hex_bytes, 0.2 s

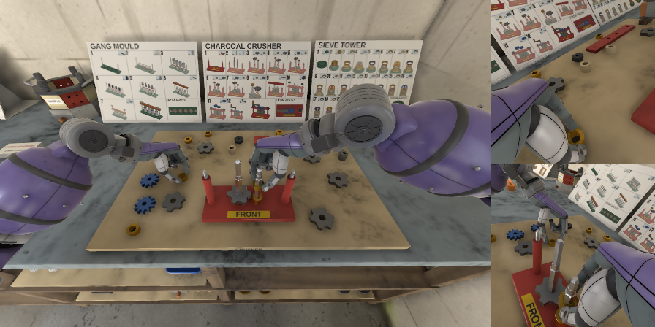R 33 304 248, -27 94 -23, -65 0 76, 10, tips 15 30 124, 15 65 125, 7 44 63, -10 42 56. L -181 377 330, 31 94 -14, -40 -1 -92, 11, tips 15 -28 124, 15 -64 125, 6 -44 72, -10 -40 63. Base. Head 0 45. Camera 407, 0 71 71, 100 0 0

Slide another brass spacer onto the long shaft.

796801915800800800FFF8008008008008008008008008008008008008188017BF800800800FFF8067F48018008008008017FE7DE8007FD7DD800800800800800
